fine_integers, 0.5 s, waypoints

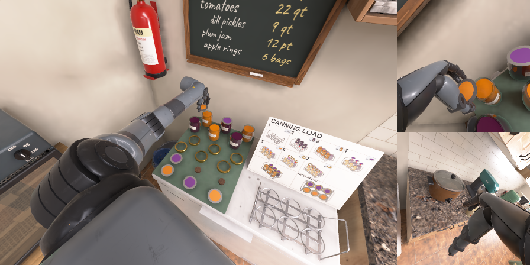R 429 -499 443, 2 -1 -100, 82 -57 2, 96, tips 17 -13 122, 29 106 123, 6 107 125, -18 107 121. L 692 512 146, 1 1 -100, -99 -12 -1, 63, tips 17 -6 124, 27 -86 124, 6 -87 125, -13 -40 64. Base. Camera 110 51 740, 51 43 -75, 65 -76 0
42940,-49919,44281,27689,14395,152,9600,1684,-1270,12194,2906,10596,12349,560,10700,12461,-1797,10679,12108,69226,51225,14634,-23447,20778,-22,6345,1689,-633,12398,2711,-8569,12438,560,-8686,12479,-1318,-4049,6430,0,0,0

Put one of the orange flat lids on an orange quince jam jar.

42942,-49917,44276,27672,14445,155,9600,1682,-1267,12195,2905,10594,12350,560,10697,12462,-1797,10677,12109,69749,47702,11754,-23367,20798,13,4859,1655,-920,12326,2710,-8361,12441,560,-8687,12476,-1313,-4052,6478,34,1,-7
